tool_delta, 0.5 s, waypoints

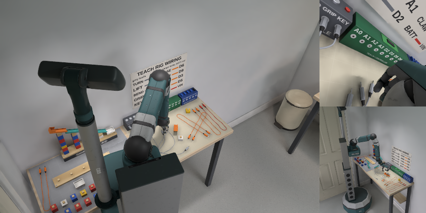R 56 1403 1174, 16 99 -1, 7 0 100, 20, tips 16 23 106, 17 71 108, 7 43 74. Base. Camera 1449, 1 71 70, 100 -1 0

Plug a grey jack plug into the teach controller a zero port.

R536526537501512510500t500500500i500500500m500500499
